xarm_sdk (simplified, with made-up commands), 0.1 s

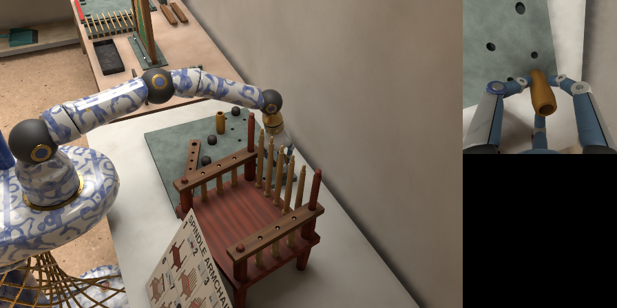R 739 -32 73, 17 -10 -98, 70 -69 19, 29, tips 0 -22 147, 19 11 147, -20 12 147. Base. Camera 222 -918 1064, 26 68 -68, 93 -37 -1
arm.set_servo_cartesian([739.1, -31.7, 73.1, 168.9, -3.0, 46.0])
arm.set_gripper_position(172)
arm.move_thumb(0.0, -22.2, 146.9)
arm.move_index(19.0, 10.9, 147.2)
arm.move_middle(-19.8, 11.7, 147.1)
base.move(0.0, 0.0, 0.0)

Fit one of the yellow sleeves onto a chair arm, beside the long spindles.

arm.set_servo_cartesian([739.1, -31.8, 73.0, 168.9, -3.0, 46.0])
arm.set_gripper_position(69)
arm.move_thumb(0.0, -12.2, 141.9)
arm.move_index(5.0, 2.9, 139.2)
arm.move_middle(-5.8, 3.7, 139.1)
base.move(-0.1, -0.1, 0.0)
